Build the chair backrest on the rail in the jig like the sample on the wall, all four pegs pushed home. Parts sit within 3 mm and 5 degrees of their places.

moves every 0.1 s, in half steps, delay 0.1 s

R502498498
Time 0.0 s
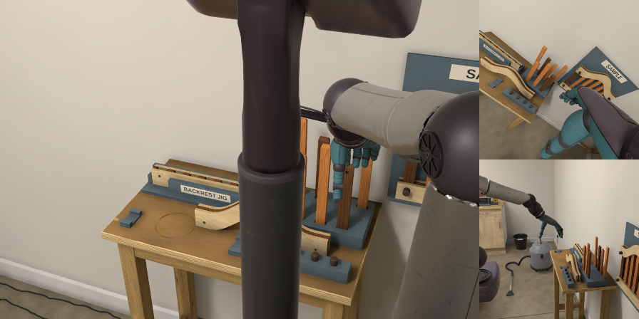C533 R543647465500600500534500594096t515488623i521606624m504606625r487607622l472604602e550564356

R502494498
R502478498e500482500
R502460498e500464498
R502444498e500450498
R502438498e500446498
R502442498e500446500
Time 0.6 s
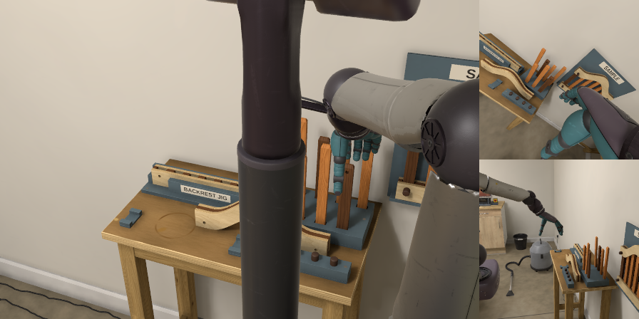C533 R543640465500600500534500594096t515488623i521606624m504606625r487607622l472604602e550558356

R502456498e501448504
hold
hold
hold
hold
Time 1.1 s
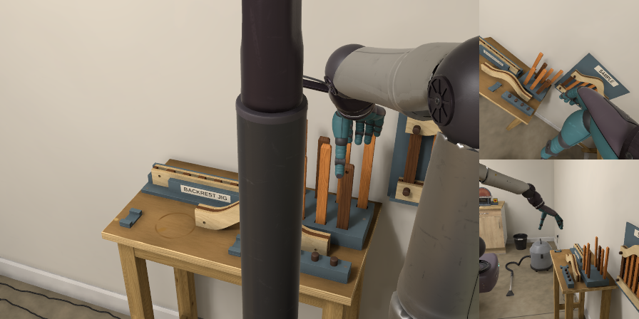C533 R543634465500600500534500594096t515488623i521606624m504606625r487607622l472604602e550551356

hold
B501503500
B502509500
B504517500
B506526500
B508533500
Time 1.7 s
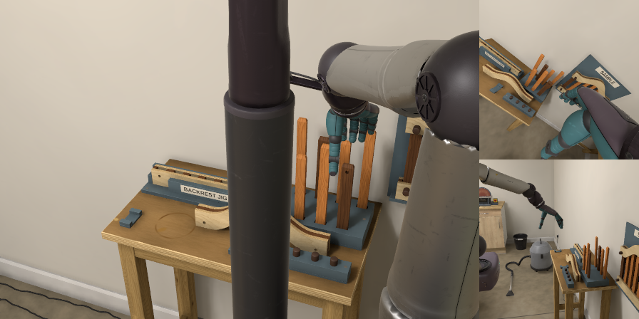C533 R538634468500600500534500594096t515488623i521606624m504606625r487607622l472604602e545551360

B509540500
B511546501
B512552501
B513557500
B514561500
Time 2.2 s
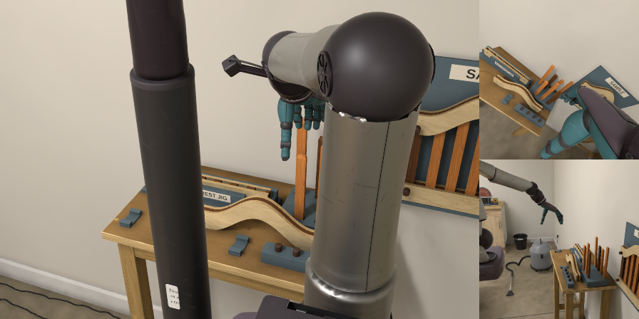C533 R513634485500600500534500594096t515488623i521606624m504606625r487607622l472604602e523551374

B515564500
B516567501
B516569501
B516570501
B516570500
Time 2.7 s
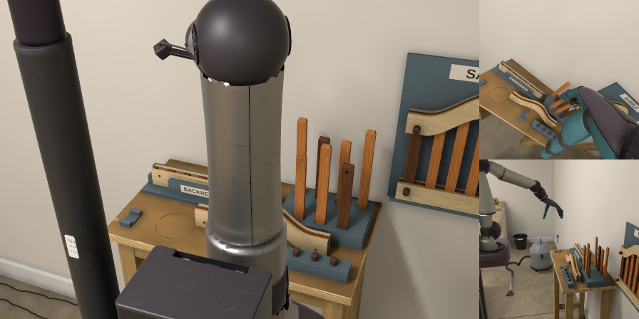C533 R484634503500600500533500594096t515488623i521606624m504606625r487607622l472604602e492551394

B516569500
B516567500
B515564500
B514561500
B513556501
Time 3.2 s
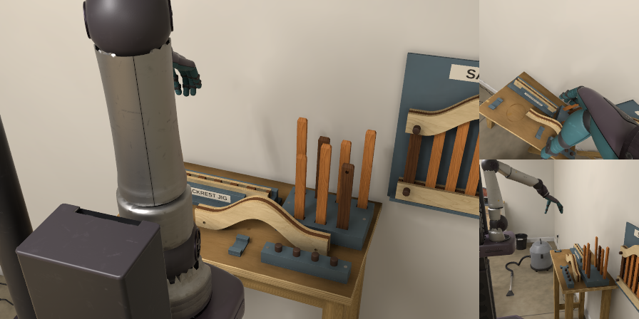C533 R454634522500600500533500594096t515488623i521606624m504606625r487607622l472604602e462551413

B512551501
B511545500
B509539500
B507532500
B505525500
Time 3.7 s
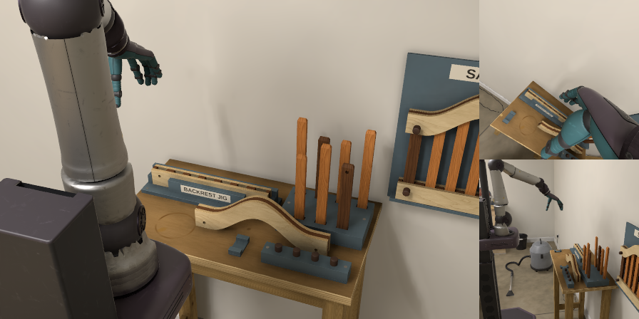C533 R434634535500600500533500594096t515488623i521606624m504606625r487607622l472604602e442551426

B504517500
B502509500
hold
hold
hold
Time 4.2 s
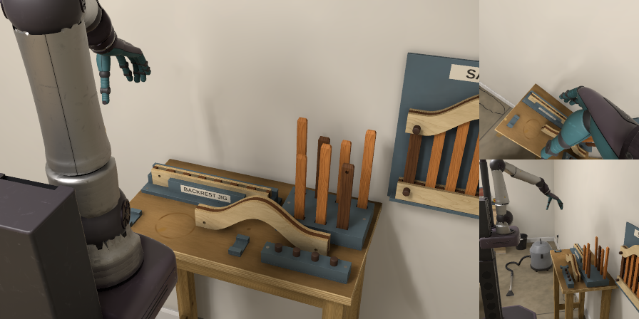C533 R430634537500600500533500594096t515488623i521606624m504606625r487607622l472604602e438551428

hold
hold
Rm500499500
Ri498500500m500485500r500492501l500499501
Ri496500500m500453485r500462496l502480507
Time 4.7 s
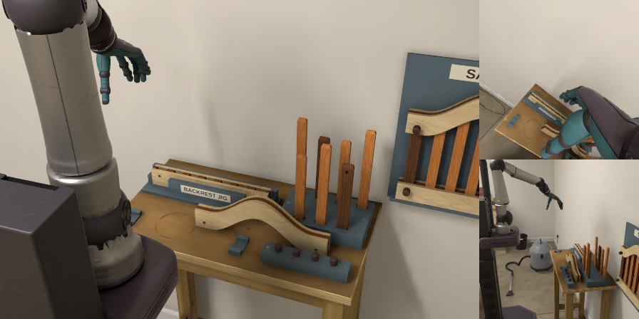C533 R430634537500600500533500594096t515488623i521606624m504602625r487605622l472604602e438551428

Ri495500500m501445465r502437471l505448498
Rm502458453r502447450l507438471
Ri498500500m502482464r502474451l505459452
Rr501495473l502486462
Rl500500482
